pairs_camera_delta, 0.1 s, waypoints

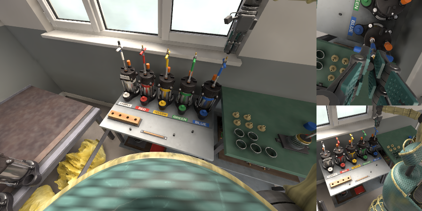R 380 -299 598, 0 65 76, 29 -73 62, 10. Base. Camera 821, 0 -64 -77

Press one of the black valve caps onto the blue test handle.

position x=+3 y=-6 z=+11 rotation rx=+0.7 ry=+0.3 rz=+0.4 grip=-3 | base forward=+0 left=+0 turn_left=+0.0
